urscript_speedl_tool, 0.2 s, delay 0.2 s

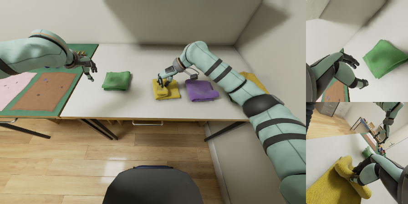R 52 400 355, -9 100 1, -99 -9 -6, 4, tips 12 26 105, 18 42 106, 3 43 106. L -279 334 363, 0 100 -1, 10 -1 -99, 46, tips 13 -10 105, 18 -69 105, 3 -69 105. Base. Head 0 41. Camera 1225, 0 84 54, 100 0 0

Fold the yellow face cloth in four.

speedl(in_tool([-0.001, 0.005, -0.018, 0.20, 0.02, 0.04]), a=5) # right
rq_move(26) # right
set_thumb([0.001, -0.040, -0.006]) # right
set_index([-0.005, 0.046, -0.014]) # right
set_middle([0.001, 0.006, -0.001]) # right
speedl(in_tool([0.000, 0.000, 0.000, 0.00, 0.00, 0.00]), a=5) # left
rq_move(109) # left
set_thumb([0.000, 0.000, 0.000]) # left
set_index([0.000, 0.000, 0.000]) # left
set_middle([0.000, 0.000, 0.000]) # left
set_base([0.000, 0.000, 0.00])
set_head([0.00, 0.00])
